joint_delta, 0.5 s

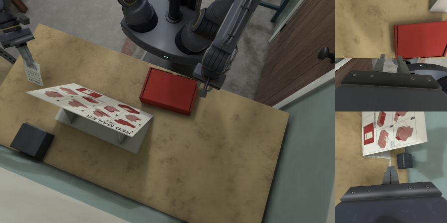R joints 37 21 10 82 30 60 -151, 545 -366 209, 52 54 -66, 76 6 65, 0. L joints 10 -6 6 115 -21 71 2, 322 299 186, 0 0 -100, 0 -100 0, 36. Torso joints 443. Base. Camera 689 309 1049, -23 -11 -97, -44 90 1

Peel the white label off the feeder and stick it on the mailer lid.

R584384480637533551410502 L500501500500500500500500 B500500500
